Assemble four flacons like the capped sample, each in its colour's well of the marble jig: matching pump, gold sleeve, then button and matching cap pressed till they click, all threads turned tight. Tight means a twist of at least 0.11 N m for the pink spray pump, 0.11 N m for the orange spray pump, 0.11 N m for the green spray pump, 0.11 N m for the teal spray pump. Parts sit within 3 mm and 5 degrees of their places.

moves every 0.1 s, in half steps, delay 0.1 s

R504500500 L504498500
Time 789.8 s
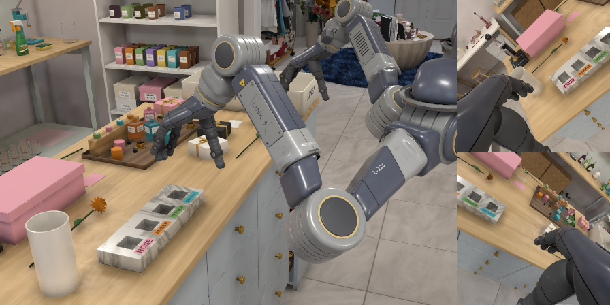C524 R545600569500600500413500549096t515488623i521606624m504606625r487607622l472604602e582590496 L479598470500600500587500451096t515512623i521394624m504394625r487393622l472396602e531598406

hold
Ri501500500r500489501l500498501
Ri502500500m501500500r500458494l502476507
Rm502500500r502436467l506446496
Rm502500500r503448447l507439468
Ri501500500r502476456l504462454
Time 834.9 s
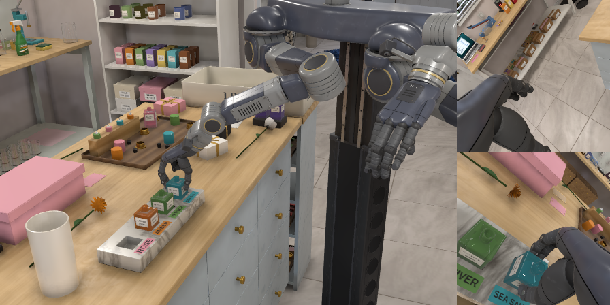C524 R457665572499600501407498538040t516518624i524574625m506574626r490542556l479541551e553584549 L569596457500600500577500564096t515512623i521394624m504394625r487393622l472396602e642599486

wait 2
Rt500517497i499492499m500492498r500501500l500501500
R500498504t500506499i500497499m500497499l500501500
R500496504t500499500i500501500m500501500r500499500l500499500
R500490504t500498500i500502500m500502500r500499500l500499500
R500464502t500497500i500503500m500503500
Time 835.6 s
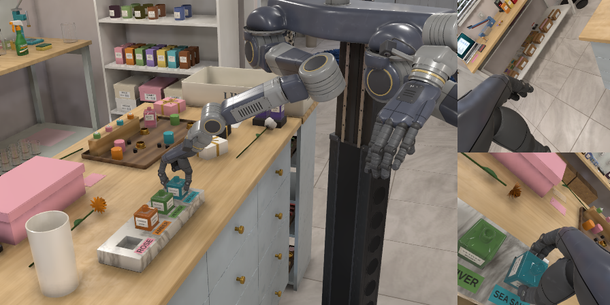C524 R457665572499600501407498538043t516517624i524574625m506574626r490542556l478542551e553584549 L569596457500600500577500564096t515512623i521394624m504394625r487393622l472396602e642599486

R500440508t500497500i500504500m500504500e508462504 Le498500500
R491438544500498500500t500493500i500508500m500508500r500499504l500500503e484448494
R480450582500496500500t500495500r500499503l501499503e450460485
R472472609502494498500r500499507l501499506e434522477
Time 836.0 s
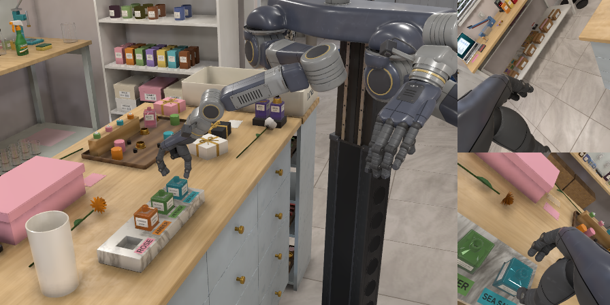C524 R456655576498600501407498537052t516512625i524579625m506579626r490541557l478541552e552577549 L569596457500600500577500564096t515512623i521394624m504394625r487393622l472396602e642599486

R468490621504492498500t499500500e418574476 Le498500498
R468498625504490500500l500499504
R470500625504490500500r500500502
R470500623504490500500r500500502
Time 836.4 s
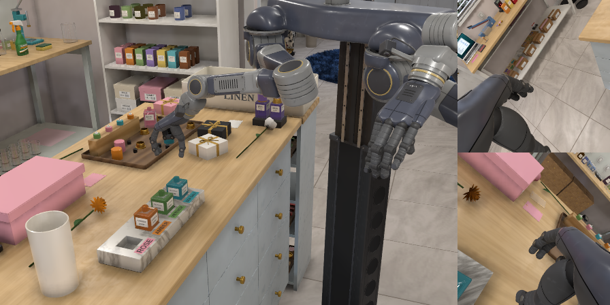C524 R450651601499600503406498533059t515509625i524584625m507584626r490540564l478539558e533588544 L569596457500600500577500564096t515512623i521394624m504394625r487393622l472396602e642600486

R470500623504488500500l501500501e341576537
R470500625504488498500e337562561
R470500625504488498500r500500501e346552581
R470500625506490500500e364540597
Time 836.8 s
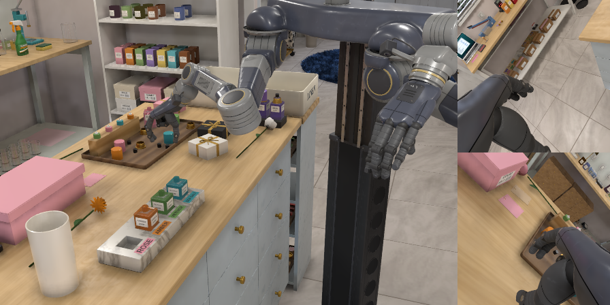C524 R443651628500600506403498524059t515510625i524584625m507584626r490540565l479539559e498606552 L569596457500600500577500564096t515512623i521394624m504394625r487393622l472396602e642600486

R472500627506490500500e380532608
R472500627504488500500e394522618
R472500625504488500500e412512622
R472500625506490500500e430504621
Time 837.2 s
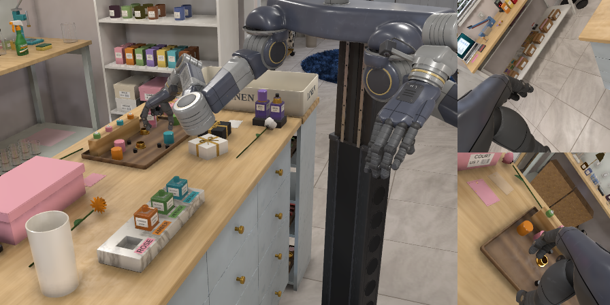C524 R435651655500599510401498515059t515510625i524584625m506584626r490540566l479539559e470613576 L569596457500600500577500564096t515512623i521394624m504394625r487393622l472396602e642600486

R472500625506490500500e444496621
R472498625506490500500e458492621
R472498625506490502500e470488619
R472498625506492502500e480482618
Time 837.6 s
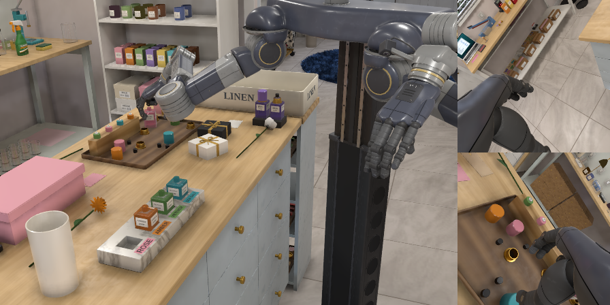C524 R429651683500599514400499506059t515510625i524584625m506584626r490540566l479539559e457613604 L569596458500600500577500564096t515512623i521394624m504394625r487393622l472396602e642600486

R472498623506492502500e492480618
R472498623506492502500e502476618
R472500623504494502500e512470618
R472502617504494502500
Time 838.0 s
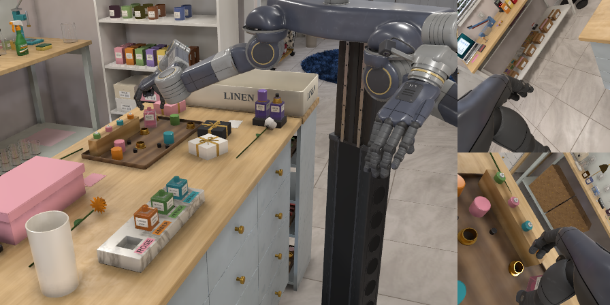C524 R422651710499599517400499498059t515510625i524584625m506584626r490540566l479539559e455608631 L569596458500600500577500564096t515512623i521394624m504394625r487393622l472396602e642600486

R474508608504496502500
R480518580504498502500
R487522550
R492514522
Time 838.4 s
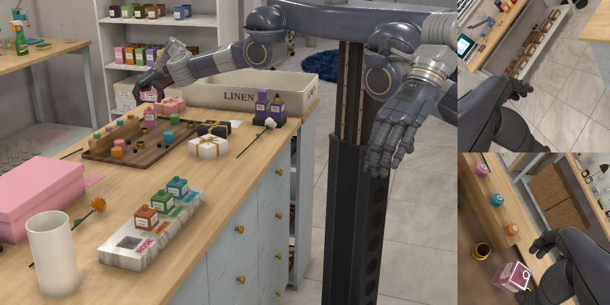C524 R416654733498598519400499494059t515510625i524584625m506584626r490540566l479539559e462603655 L569596458500600500577500564096t515512623i521394624m504394625r487393622l472396602e642600486

R498502506
R500496500502500502500
hold
R502502500
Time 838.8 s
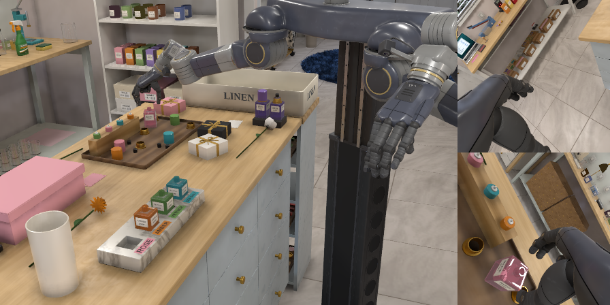C524 R415656736497598520400498494059t515510625i524584625m506584626r490540566l479539559e464603658 L569596458500600500577500564096t515512623i521394624m504394625r487393622l472396602e642600486

R502526500
R500548500500502500500
R502552500
R502544500
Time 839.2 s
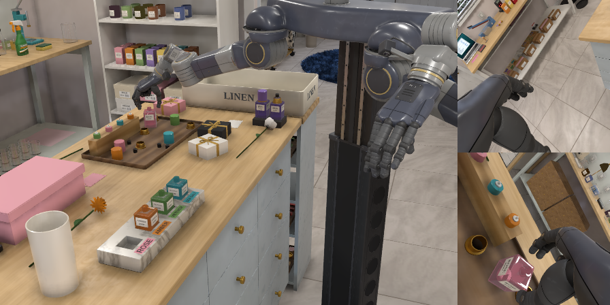C524 R415662736497598520400498495059t515510625i524584625m506584626r490540566l479539559e465606658 L569596458500600500577500564096t515512623i521394624m504394625r487393622l472396602e642600486

R502526500
R502506500
hold
hold
hold
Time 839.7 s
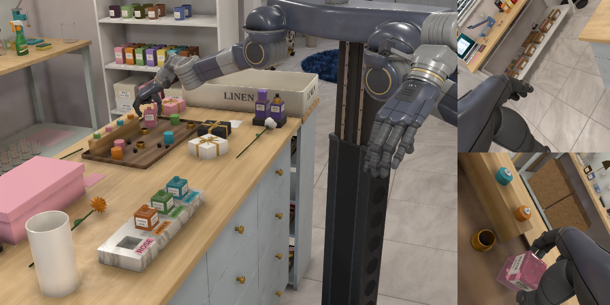C524 R415668736497598520400498495059t515510625i524584625m506584626r490540566l479539559e466608659 L569596458500600500577500564096t515512623i521394624m504394625r487393622l472396602e642600486

hold
R504498498
hold
hold
hold
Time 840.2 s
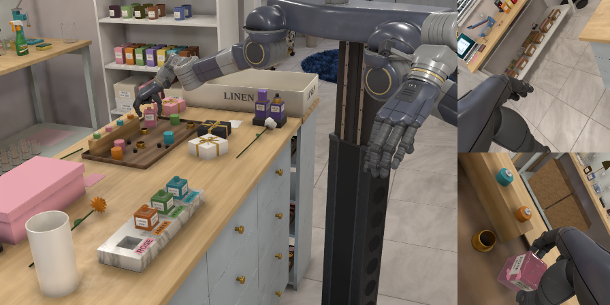C524 R415668735497598520400498495059t515510625i524584625m506584626r490540566l479539559e466608658 L569596458500600500577500564096t515512623i521394624m504394625r487393622l472396602e642600486

Rt500505500i500495500m500495500
hold
Ri500495500m500495500
Rt500504500i500495500m500494500
Rt500504500i500495500m500494500
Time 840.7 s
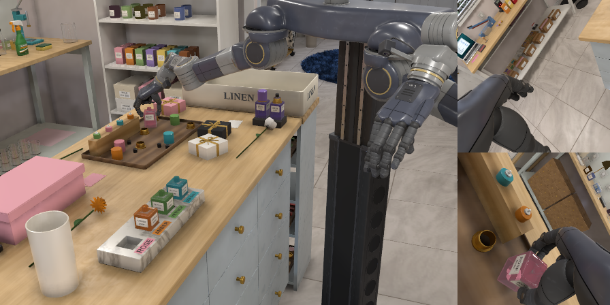C524 R415668735497598520400498495049t515514625i524578625m506579626r490540566l479539559e466608658 L569596458500600500577500564096t515512623i521394624m504394625r487393622l472396602e642600486

Rt500504500i500495500m500494500
Rt500499500i500495500m500500499
Rt500505499i500498500m500497499
Rt501514498i499495499m500494498r500500498l500500498
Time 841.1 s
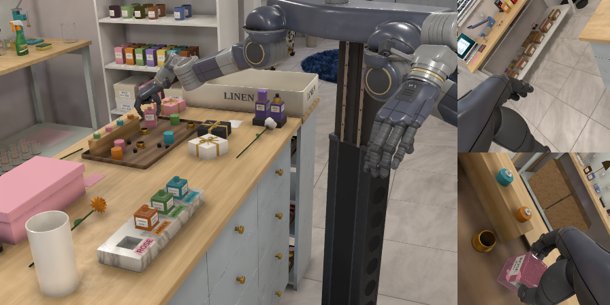C524 R415668735497598520400498495044t515515625i524574626m506575625r490540566l479539559e466608658 L569596458500600500577500564096t515512623i521394624m504394625r487393622l472396602e642600486

Rt502523495i499492498m499490497r500500497
R504480498t502523495i499491498m499490497l501500497
R502448496t502523495i499489498m499488497r500500497e482476490
R502414482500498502500r500500497l501501497e470466475
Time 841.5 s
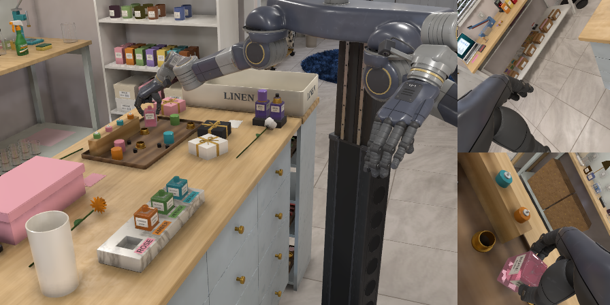C524 R415665735497598520400498495041t515518624i524574625m506574625r490540563l479539557e465608658 L569596458500600500577500564096t515512623i521394624m504394625r487393622l472396602e642600486

R505390460500496500500m500488497e461464455
R507392432500494500500t501522495r500500497l500500498
R510412402500490500500l500500498
R512440382500488500500r500501497l500500498
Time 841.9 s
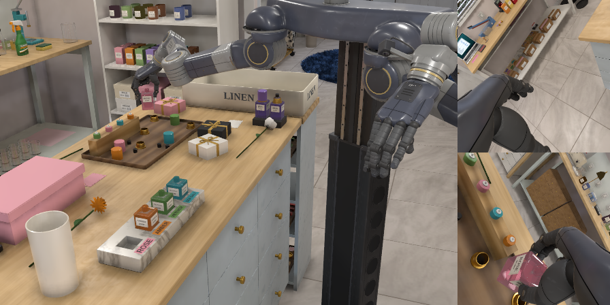C524 R416644724496598520400497491040t515518624i524574625m506574625r490540560l479540554e458601648 L569596458500600500577500564096t515512623i521394624m504394625r487393622l472396602e642600486

R512464372498486498500e476510396
R513482366498482498500e486514394
R515494366498480498500r500501498l500501499e498522392
R515498366498480498500e508524392
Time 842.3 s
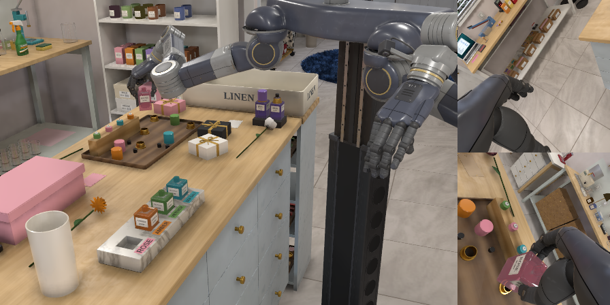C524 R418637695493598520402497480040t515518624i524574625m506574625r490541558l479540552e452603625 L569596458500600500577500564096t515512623i521394624m504394625r487393622l472396602e642600486

R515500366498480498500e516522392
R513500364498478500500r499502499l500501499e524518394
R513500364500476500500e534518397
R513500366500476498500e544520399
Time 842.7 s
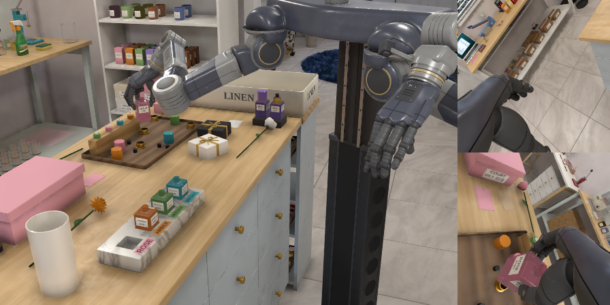C524 R421637666490598518407497465040t515518624i524574625m506574625r490542556l478541551e456608601 L569596458500600500577500564096t515512623i521394624m504394625r487393622l472396602e642600486

R513498366498476498500e552518405
R513498366498476500500e562516405
R513500366498476500500e570514409
R513500368500476498500e578510418
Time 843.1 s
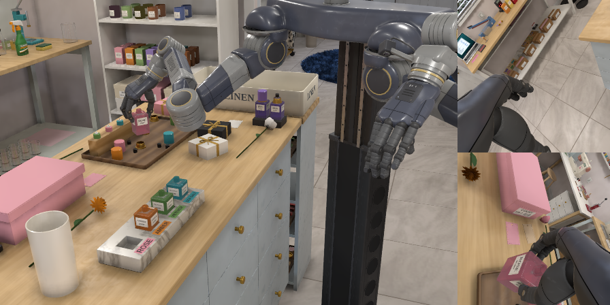C524 R423637636487598516414498448040t515518624i524574625m506574625r490543556l478542551e468612580 L569596458500600500577500564096t515512623i521394624m504394625r487393622l472396602e642600486

R513498368500476498500e583508426
R513498368498476500500e587506434
R513498370498476500500e589506444
R513498370498476500500e587504454
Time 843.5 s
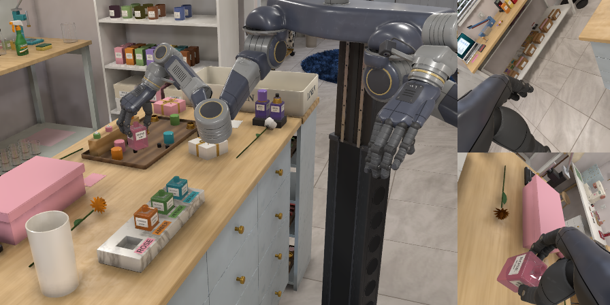C524 R426637605485598514425498433040t515518624i524574625m506574625r490543556l478542551e486615563 L569596457500600500577500564096t515512623i521394624m504394625r487393622l472396602e642600486

R511498370500476500500e585502462
R511498370500476500500e581500470
R511498370498478500500t500522495e572498477
R513498370498480500500e564496483
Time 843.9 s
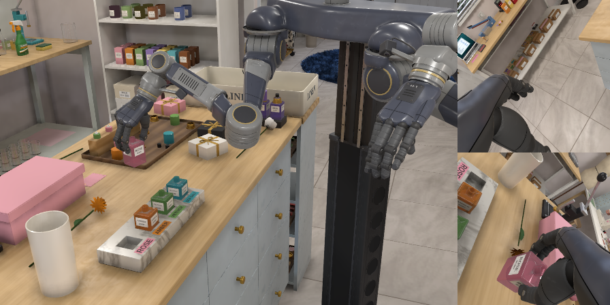C524 R429637576483598511439499421040t515518624i524574625m506574625r490543556l478542551e505615554 L569596457500600500577500564096t515512623i521394624m504394625r487393622l472396602e642600486

R513498370498480500500e554494487
R511500370498480500500e544492491
R511500370500482500500e536492493
R510506372500484502500e528490493
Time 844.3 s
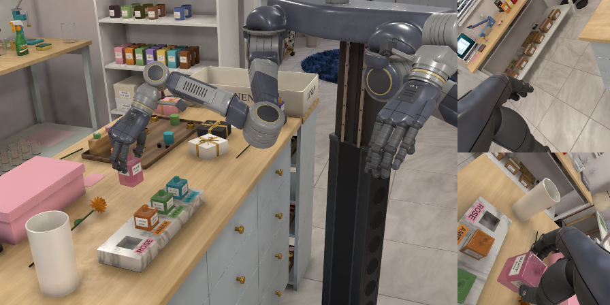C524 R431638546482598509451499413040t514518624i524574625m506574626r490543556l478542551e518614551 L569596457500600500577500564096t515512623i521394624m504394625r487393622l472396602e642600486

R510514374498486502500e520492494
R510532384498488500500e512500500
R508558404498490500500e506512506
R503572440e504524512
